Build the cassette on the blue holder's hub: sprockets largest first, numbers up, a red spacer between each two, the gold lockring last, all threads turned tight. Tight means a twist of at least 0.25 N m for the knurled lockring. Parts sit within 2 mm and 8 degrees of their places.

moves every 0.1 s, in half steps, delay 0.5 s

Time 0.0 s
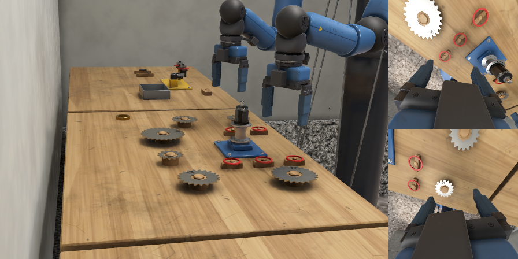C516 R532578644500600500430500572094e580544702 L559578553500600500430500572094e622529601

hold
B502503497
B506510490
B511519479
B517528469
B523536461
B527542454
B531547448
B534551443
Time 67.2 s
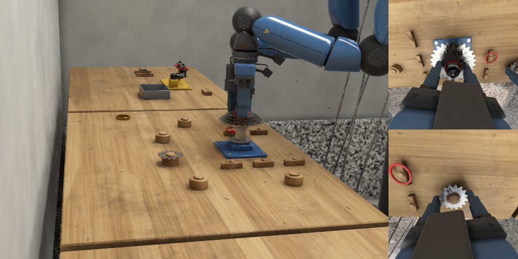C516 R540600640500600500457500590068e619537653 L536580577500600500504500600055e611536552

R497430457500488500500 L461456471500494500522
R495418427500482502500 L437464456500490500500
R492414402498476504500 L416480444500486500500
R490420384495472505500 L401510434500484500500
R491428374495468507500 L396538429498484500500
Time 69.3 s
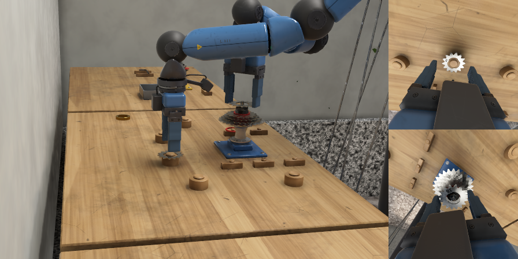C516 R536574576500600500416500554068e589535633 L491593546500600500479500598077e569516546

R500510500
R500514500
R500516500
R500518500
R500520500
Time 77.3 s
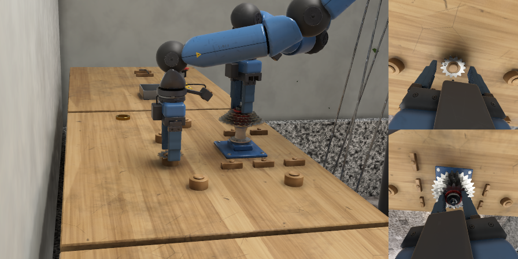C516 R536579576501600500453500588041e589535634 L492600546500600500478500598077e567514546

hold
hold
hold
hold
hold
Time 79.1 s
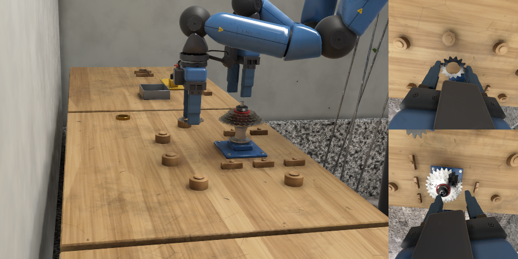C516 R533568588497600497453501588056e592537639 L508576558498600500487500599059e588529550

R487538555507500495500 L545534530500508496500
R491528527 L521528513
R495516507502500498500 L504518502500500498500
R500508502 L500508500
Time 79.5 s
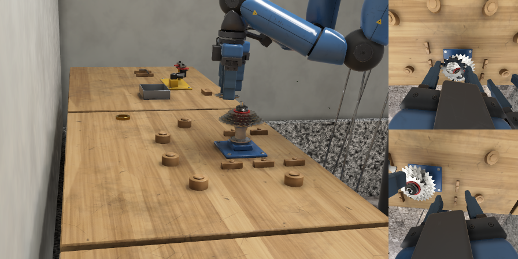C516 R528571610497600497453501588056e597538647 L530568572497600500500500600059e605535552

hold
hold
hold
hold
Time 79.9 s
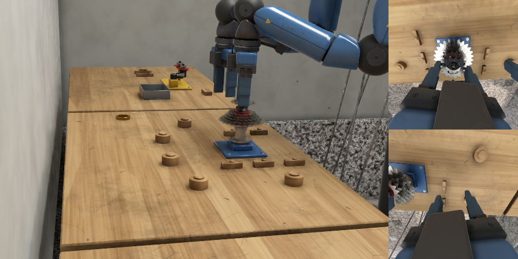C516 R527577618500600500453500588056e598538648 L536574576500600500504500600059e610536552

hold
L500506500
L500510502
L500514502
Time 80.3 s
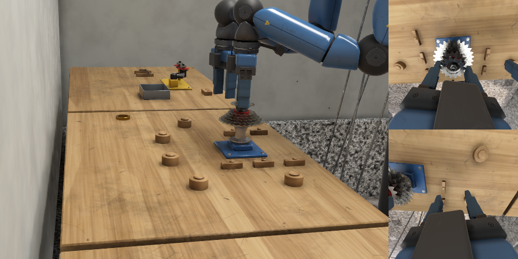C516 R527578618500600500453500588056e598538648 L536574576500600500504500600059e610536552

L502514500
L502512500
L500508500500500500515
hold
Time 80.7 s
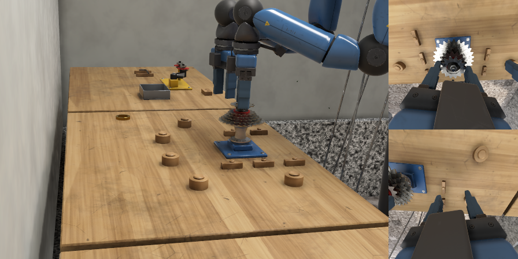C516 R527578618500600500453500588056e598538648 L536575576500600500504500600059e610536552

hold
hold
hold
hold
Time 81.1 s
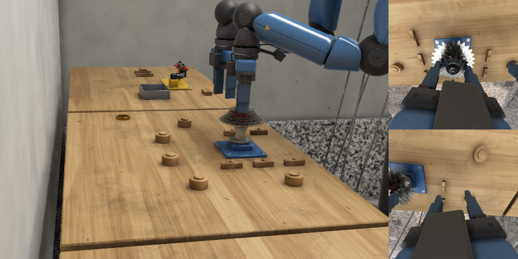C516 R527578618500600500453500588056e598538648 L536578577500600500504500600059e611536552

hold
hold
R485484506500492504500 L499486494502500502500
R466468514497484510505 L494468485501500508500
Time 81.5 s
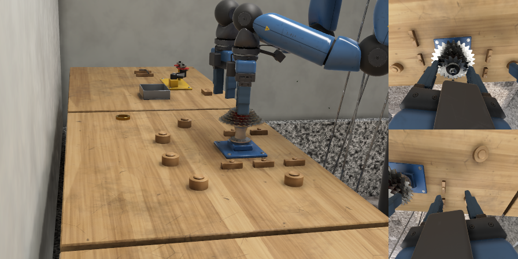C516 R527578618500600500453500588056e598538648 L536578577500600500504500600075e611536552

R441448523496472516500 L482448464504500517500
R420430531497460522500 L471430440505500525500
R396418540504452521500 L462420415501500526500
R382416546508444515500 L454416400497500524500
R369422551513438510500 L445420389494500517500
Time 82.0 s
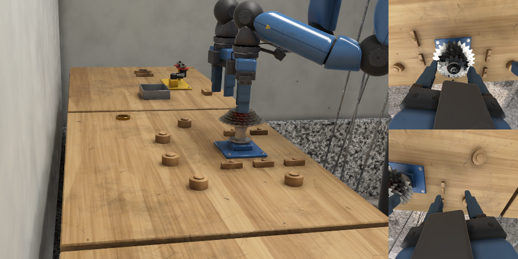C516 R524575619497600499449499586056e598538648 L536576576498600501504499600074e611536551

R363434554515436506500 L441428384493500511500
R361454554516436500500 L443448388491498505500
R369474551515438494500 L450472397492498501500
R390488543509446489500 L463496419495498493500
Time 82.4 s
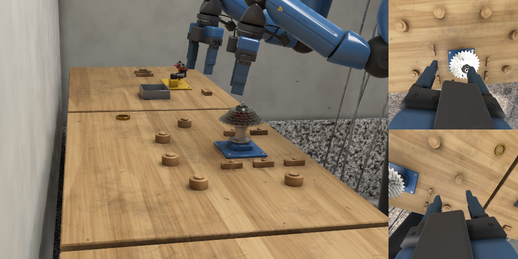C516 R501557628483598496422489561061e581535645 L528557557478598503504498600074e611537548

R409498535508456485500 L475512443497500488500
R422506531506462485500 L483516460497500490500
R434516526504466486500 L490514479499500492500
R451522518501474490500 L497510492
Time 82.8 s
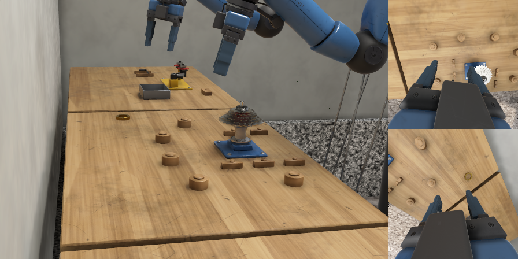C516 R471546640485599499402486516061e552521646 L515546533473596498503504600074e598533542

R475520509500486496500
R492514503
hold
R502500498500500500500
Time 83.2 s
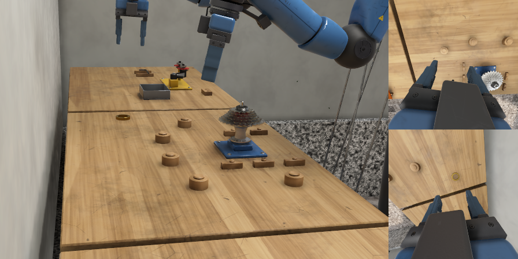C516 R454547646496600500401496488061e536507649 L511548523480598496504504600074e592530539

hold
hold
R500502500 L500502500
R500510500e500510498 L500508500e498508500
